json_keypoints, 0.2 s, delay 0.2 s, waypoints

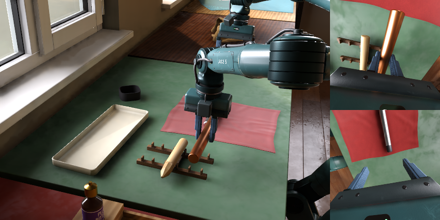R 445 -159 932, 1 20 -98, 100 -1 1, 94. L 443 233 857, 0 1 -100, -100 2 0, 26. Base. Camera 279 1093 1380, 27 -85 -46, -95 -32 2
{"right": {"points": [443.6, -183.6, 1049.5, 387.7, -158.5, 931.7, 501.7, -159.6, 932.5]}, "left": {"points": [442.7, 231.9, 976.9, 420.2, 233.1, 856.9, 466.1, 232.2, 857.0]}, "base": [0.0, 0.0, 0.000]}

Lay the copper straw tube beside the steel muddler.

{"right": {"points": [443.7, -183.7, 1047.5, 387.7, -158.5, 929.7, 501.7, -159.6, 930.5]}, "left": {"points": [440.2, 83.8, 976.9, 422.0, 84.3, 857.0, 458.1, 83.7, 856.9]}, "base": [-0.7, -0.1, 0.000]}
